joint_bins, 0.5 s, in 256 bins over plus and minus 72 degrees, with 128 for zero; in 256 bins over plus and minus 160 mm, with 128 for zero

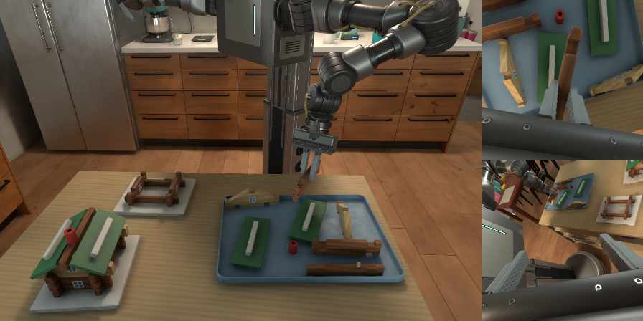R joints 92 52 -52 117 -69 43 -71, 419 -160 522, -15 79 -59, 92 -11 -38, 110. L joints 71 97 -102 133 -52 -33 -41, 294 523 145, 29 12 -95, 39 -92 0, 15. Torso joints 835. Base. Camera 877 1036 639, -50 -70 -51, -81 58 -2

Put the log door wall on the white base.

128 128 128 128 128 128 128 255 130 93 134 128 110 124 138 0 128 128 128 128
